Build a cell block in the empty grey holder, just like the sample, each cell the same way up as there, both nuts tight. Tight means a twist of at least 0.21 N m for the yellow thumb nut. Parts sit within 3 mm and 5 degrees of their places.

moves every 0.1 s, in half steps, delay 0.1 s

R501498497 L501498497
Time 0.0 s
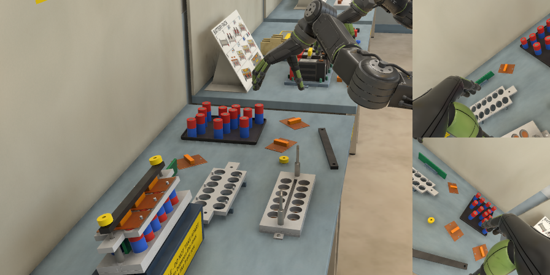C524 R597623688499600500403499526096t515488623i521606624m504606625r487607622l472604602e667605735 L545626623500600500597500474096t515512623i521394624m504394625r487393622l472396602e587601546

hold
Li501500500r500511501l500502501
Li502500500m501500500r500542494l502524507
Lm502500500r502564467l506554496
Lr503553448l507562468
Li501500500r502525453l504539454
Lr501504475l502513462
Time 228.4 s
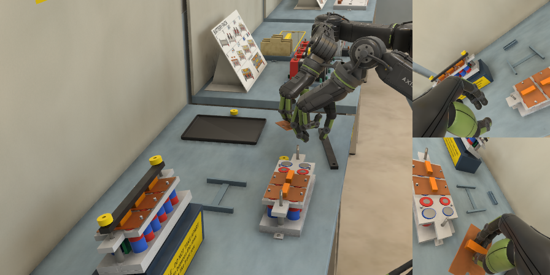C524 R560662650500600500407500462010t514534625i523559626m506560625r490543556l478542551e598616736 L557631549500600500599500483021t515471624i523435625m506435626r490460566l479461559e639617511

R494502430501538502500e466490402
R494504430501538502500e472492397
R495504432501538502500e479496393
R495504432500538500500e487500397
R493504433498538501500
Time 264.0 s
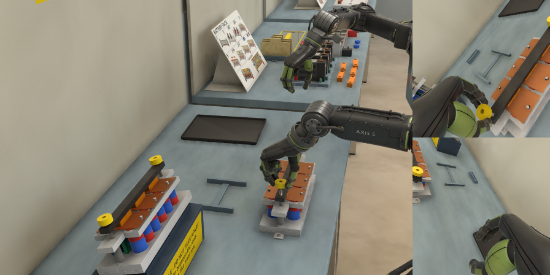C524 R569654698500600500406500465036t515521624i524572626m506573625r490541566l478540559e635616770 L540667562500600500578501437021t515472624i524435626m506435625r490457556l478459551e626620515

L504496505
hold
hold
L501500502501500502500
L501502502
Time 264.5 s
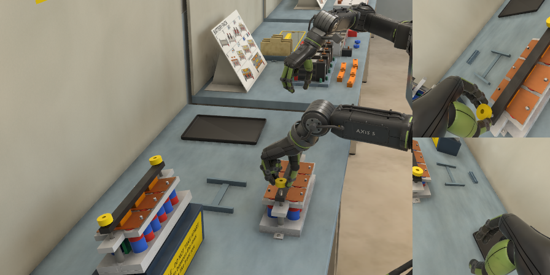C524 R569654698500600500406500465036t515521624i524572626m506573625r490541566l478540559e635616770 L540667563500600500578501437021t515472624i524435626m506435625r490457556l478459551e626620515

L503504501
L502504499499500503500
L502506499
L503508501
L503508501
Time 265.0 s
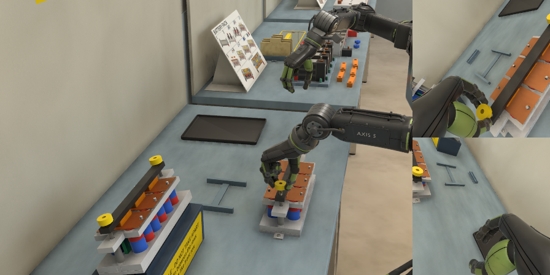C524 R569654698500600500406500465036t515521624i524572626m506573625r490541566l478540559e635616770 L540669563498600500578502437021t515472624i524435626m506435625r490457556l478459551e626621515

L503508501
L503510501
L503510501
hold
hold
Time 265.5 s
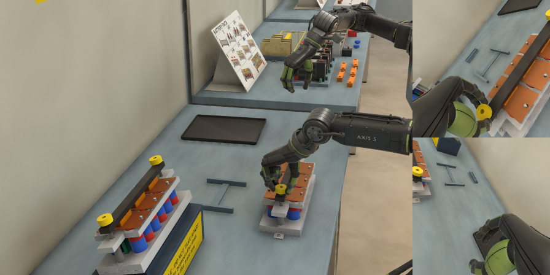C524 R569654698500600500406500465036t515521624i524572626m506573625r490541566l478540559e634616770 L540671563498600500578502437021t515472624i524435625m506435625r490457556l478459551e626621515

R499500485500496500500t500499500i500501500m501501500 Lt501483495i499508498m500508497
R496502463500490500500 Lt500494499i500503499m500503499
R493504433500480500500e449494473 Lt500501500i500499500m500499500
R490504406500472500500e429492456 Lt500503500i500497500m500497500
R487506391501466502500e418498443 Lt500505500i500495500m500495500
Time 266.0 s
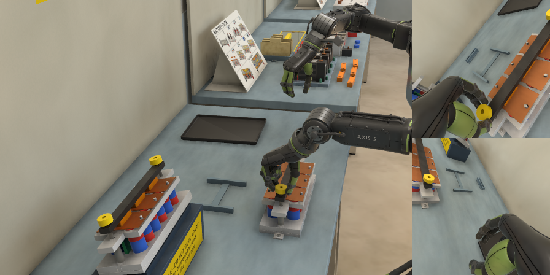C524 R568654687501600500411501455038t515521624i524573626m507573625r490541566l478540559e628616766 L540671563498600500578502437025t515474625i524434626m506434625r490457556l478459551e626621515

R487508384501464502500e417500433 Lt500506500i499493500m500492500r500502504l500500503
R486508382498464501500 L503492501i500495500m500495500r500501504l500501503
R486506382498464501500 L503484501500498500500i500496500m500497500r500502507l501502506
R487506384499464503500 L503478501500492500500i500499500l500501504
R487506384499466503500 L501476504500486500500r500500504l500500503
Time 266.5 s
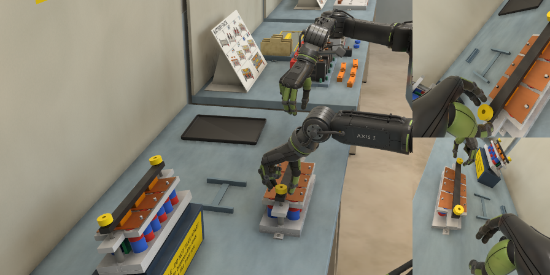C524 R563657655500600501431501428038t515521624i524573626m507573625r490541566l478540559e606616748 L540670563498600500579501438038t515480625i524427626m507427625r490459562l479460555e626621515

R488508388498466501500e450504411 L501476504500480500500r500500502l500500502
R490512398498468501500 L503480501500476500500r500500502e502494499
R492520425499476503500 L503486501500480500500e502490499
R495526453497486503500e484526457 L501488504500486500500r500500502l500500501e500492500
R498532482498494501500 Le498502501
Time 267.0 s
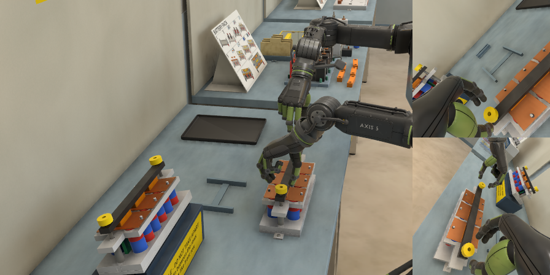C524 R560661629500600501453500412038t515521624i524573626m507574625r490541566l478540559e593617725 L540666563498600500588502453038t515480625i524427626m507427625r490459565l478460558e627620514

R499520498
R503508503 L503496501
R503502503 Ll501501501
hold
hold
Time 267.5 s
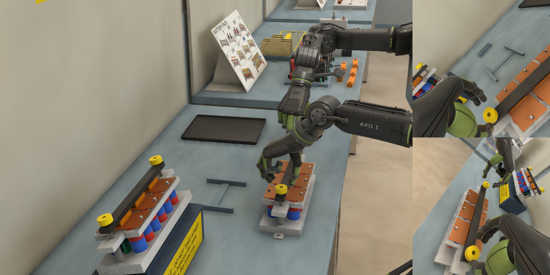C524 R559665627499600500454500411038t515521624i524573626m507573625r490541566l478540559e592621722 L540665563499600500589501454038t515480625i524427626m507427625r490459566l479461559e627620514

hold
hold
R504498505
R504498507
hold
hold
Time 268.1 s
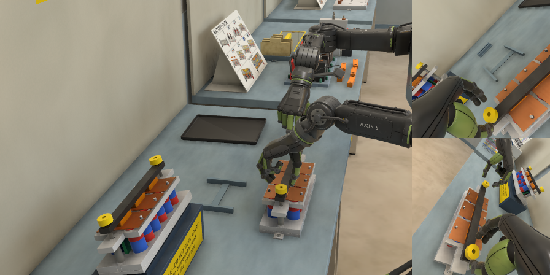C524 R560665628499600500454500411038t515521624i524573626m507573625r490541566l478540559e593621723 L540665563499600500589501454038t515480625i524427626m507427625r490459566l479461560e627620514

R503498501500496500500t500501500i500499500m500499500 L503498501500498500500t500499500i500501500m500501500
R503500501500478500500 L503500503500486500500
R502504499500456500500 L505504503500470500500
R503506501500436500500 L505506503499456498500
R503508501500420500500 L503508501499446498500
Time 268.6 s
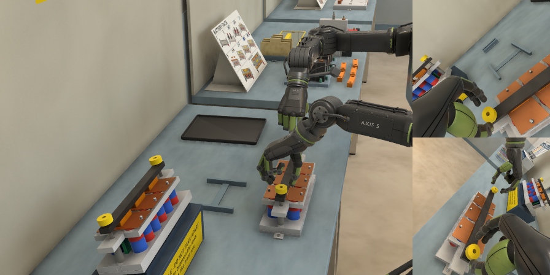C524 R560666628500600500475500403036t515521624i524572626m507573625r490541566l478540559e592623722 L540666563499600500595501469037t515479625i524428626m507428625r490459566l479461560e627620514

R501510502500408500500 L501510504500440500500
R501510502500400500500 L503510503500434500500
R503510501498396501500e485500404 L503510501500432500500e462498513
R504512501498394501500t500501500i500498500m500498500e486470389 L501510502500430500500t500498500i500502500m500501500e453496518
R503508501501408502500t500508500i500491500m500492500e497460394 L503508503500438500500t500489500i500511500m500511500e454500519
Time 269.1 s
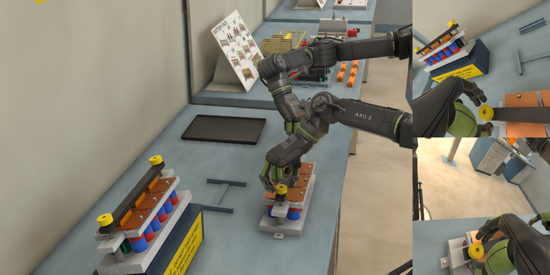C524 R560670628500600500560500420036t515521624i524572626m507573625r490541566l478540559e589629706 L540670563500600501596500526036t515479625i524428626m507428625r490459566l479461560e622620516

R501504502501430502500t500509498i499495499m499496499r500500499e502472405 L503506503498452501500t501490498i500505499m500504499r500500499l500500499e461498517
R503502503501470502500t500505500i500495500m500495500r500499500 L503502503498486501500t500495500i500505500m500504500l500499500
R503500503500516500500t500499500i500499500m500495500 L503500503500524500500t501493498i499505499m500503499
R503500503501556502500i500501500m500496500r500500501 L503500503500558500500t503481495i499511498m499509498r500500498l500499498
R503500503501582502500t500503499i500498499m500499499 L503500501499582498500t504470489i498516495m499514495r500500497
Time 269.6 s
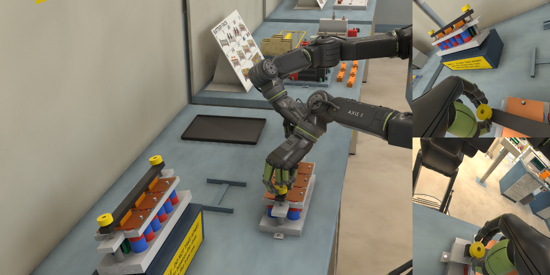C524 R559671628500600500580500439026t515525625i524566626m507565626r490540566l478540559e589624692 L540671563499600501592500538024t515473624i524434626m507434625r490459566l479460560e617620519

R501500504500592500500t501516496i499492498m499495497r500501499l501500499e505500597 L503498501500590500500t503468488i498518494m499515494
R501498504498588501500t503528491i498486496m499489495r500500497l501500497 L503498501501586502500r500500497l501500498
R501498502498584501500t505532488i498484495m499485494 L503498501503582501500t502471489i497516494r500500497l501499498
R503498501498580501500r500500497e512458555 L503498501502580499500t502473490i497515495m500513495l501499498e506502498
R503496501498576501500i498484495r500500497l501500498 L501498502501576502500t502475491i497514496m500512496r500500497l500500498
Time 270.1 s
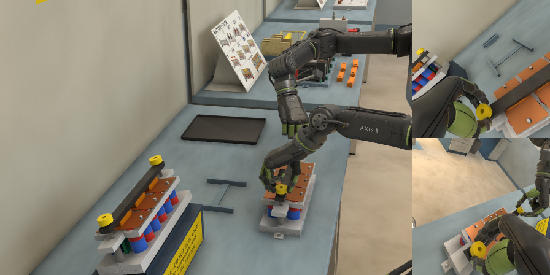C524 R559672628500600500520500402022t514528624i524565625m506564625r490540564l479540557e591623715 L540671563500600500595500469021t515471624i525436626m505435625r490459562l479460556e627620514

R503496501498574501500l501500498 L501498504501574502500t502476492i498513496m500511496l500500498
R503496501498572501500t503529489r500500497l500500498e509432508 L503498503501572502500t501477492m500510496r500499497l500500498
R503498501500568500500t503527490i497485495m500488495l500500498 L503498503500570500500t501478493i498512496l500499498
R503498501500568500500t503525491i497487496m500489496r500501497l500500498e501476489 L503498503500568500500t501479493m500509496r500499498l500499498
R503498501499574498500t502517495i498491497m500493497r500501497l500501498e492532490 L503498503500574500500t500480493i498511496r499499498e444500529
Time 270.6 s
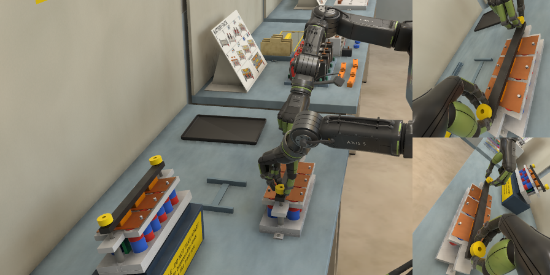C524 R560671628499600500455500411021t515528624i524564625m506564625r490540560l479540554e593606721 L540671563500600501555501416021t515471624i524436626m505435625r490459558l479459553e621621517

R503498501499586498500t502518495i498490497m500492497l500501498e486556477 L501498504498586501500t500480494l500499498
R503498501500594500500t503521493i498488496m500491496r500501498 L501498504498594501500r499499499
R503498501501602502500t503523492i498487496m500489496l500501499 L503498503501600502500t501477492i498512496r500499499
R503498501501606502500t504524492r500501499 L503498503501606502500t501475492m500509497e418500569
R503498501500608500500t504526491i498486495m499488495r500502499e488526405 L503498503498608501500t501475491
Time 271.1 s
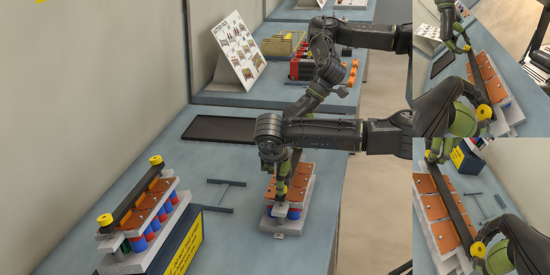C524 R560672628500600499402499480022t515528624i523565625m506564625r490541557l478541551e590613712 L540672563499600501468500405021t515472624i524436625m505436625r490457556l478458551e604623527

R503498501500602500500t502516496i499492498m500493498r500501500e492546406 L503498503497600499500t501485496i499507498m500506498
R503498501502580499500t501503500i500499500m500499500r500499500 L503498503497578499500t500498500i500501500m500501500
R503498501502546499500t500498500i500502500m501502500 L503498503497546499500t500502500i500498500m500498500
R504498501502498499500t501497500i500505500m500504500r500499500 L503498503498498501500t499504500i500496500m500496500
R505498503501456497500t502495500i500507500m500507500r500500502l500499501 L503498503498454501500t499506500i500493500m500492500r500501502l500501501
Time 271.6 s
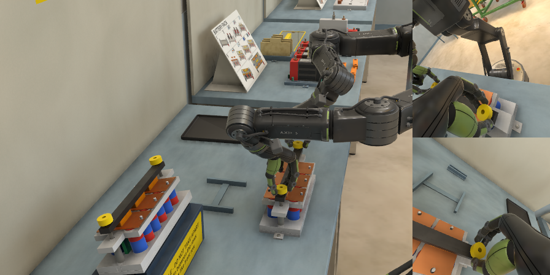C524 R559671628499600499410499545026t513525624i524566625m506566625r490541556l478541551e589619694 L540672563500600501416500445025t516475625i524434625m505435625r490457556l478458550e590621542

R503498503501420497500t502495500i500506500m500507500r500499504l500498504 L504498501498420501500t499505499i500493500m500494500r500501504l501503503
R503498503500400500500t501497500m500504500l500499503e506492589 L504498501500400500500t500503500i500496500m501496500l500501504e564504433
R503498503500394500500r500499506l501499505 L504498501500392500500r500501506l501502504
R504498505500394500500t500501500 L502496499500392500500t500499500l500501505
R503498503499396498500r500500504l501499504 L502496499500394500500r500500504l500500503
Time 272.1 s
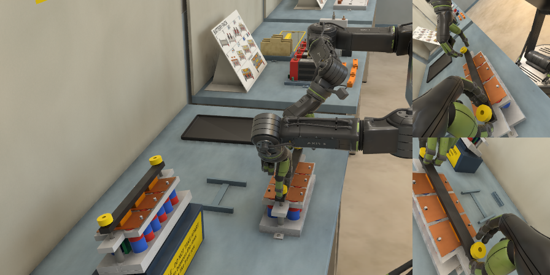C524 R560671628499600501406500466037t515521624i524572625m506573625r490540562l478540556e590617711 L540672563500600500482500402037t515480625i524428625m506428625r490459561l478460555e603622528

R501500504497400499500l500500502 L503498501501400502500r500500502l500500503
R499498503497412499500r500500502l500500502e510454524 L503496501501412502500r500500502e546498472
R501496502497424499500 L503496501501422502500e552490472
R499494503498430501500 L502498499501426504500r500500502l501500501
R501500502497428499500 L503498501501426502500r500501501
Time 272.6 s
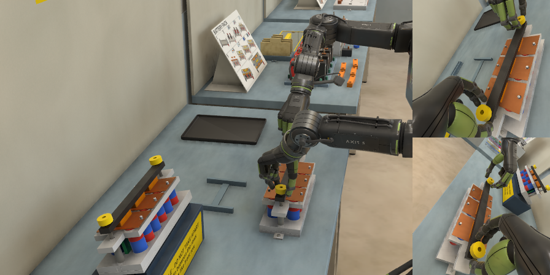C524 R560671628499600501462500408036t515521624i524572625m506573625r490540566l479539559e593613722 L540672563500600500561500421036t515479624i524428625m506428625r490459565l478461559e621621517

R501498502499424498500 L503496503500426500500
R503498501500422500500 L503496503500424500500
R503498501498420501500 L503498503500422500500
R503498501500420500500 L503498501500420500500
R503498501500416500500e489508415 L501496502500414500500
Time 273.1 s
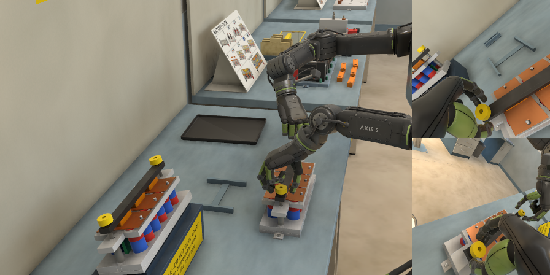C524 R559671628500600500531500405036t515522624i524572625m506573625r490540566l479539559e591625715 L541672563500600500598500479036t515479624i524428625m506428625r490460566l479461559e627620514

R503498501501408502500 L501496502500408500500
R503498501501412502500t500511500i500489500m500489500 L501496502498412501500t500489500i499511500m500511500
R503498501500430500500t500508499i500497500m500496499 L501496502498428501500t501493499i499504500m500503500
Rt500504500i500497500m500496500e505494450 Lt500497500i500504500m500503500e471488514
R503496503501512502500t499503499i500498499m500498499 L503498503500512500500t501496499i500503499m500503499
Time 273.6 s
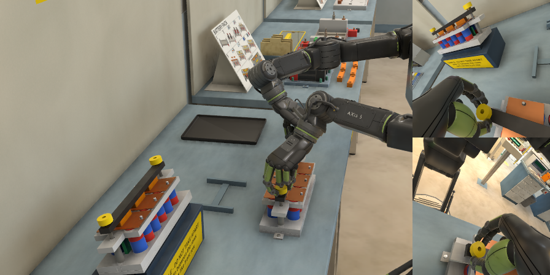C524 R559672628500600499584499446025t516526625i524566626m506566626r490540566l479539559e589625691 L540672563499600501589500546025t515473624i524434626m507433626r490460566l479461559e616622519

R503496503503552503500t500515496i499491498m500492498r500500498l500500499e498500564 L503496503500554500500t502483495i499510497m499509497r500499498l500500498
R503498503503580501500t502527491i498486496m499486495r500500497l501500497 L505498503499580498500t503471490i498515495m499514495r500500497
R503498501500590500500t504532487i498484495m499484493e504498596 L504498501500590500500t502469488i498516495m499516494l501500497
R503498501498588501500m499485494r500500497 L503496501501588502500t502471489i498516495r500500497
R503498501498582501500t505532487r500500497l500500498 L503496501501582502500r500500497l501499498
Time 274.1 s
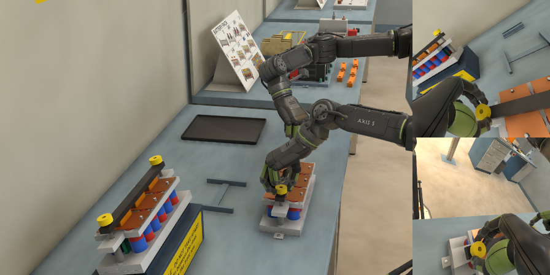C524 R559672628500600501543501410021t514529624i524564625m506564625r490540563l479539557e589625707 L540672563500600500600500492021t516471624i524436625m505434625r490460563l479461557e625620515

R503496501498580501500t505531488l500500498e511464558 L502498499501580502500l500500498
R503496501498578501500t505530488m500486494r500500497l500500498 L500498500503578501500t501472489i497513496r500500497l500500498
R503498501498576501500t505527490i497487496m500488495r500500497l501501498e508440525 L500496500500576500500t500474490i497512496m500513494l500500498
R503498501498574501500t505526490i497488496l500501498 L501496502500574500500t500475491m501512495r500499497l500499498
R503498501500572500500t505525491m500489495r499501498l500501498 L501498502501572502500t499476491i498512496l500499498
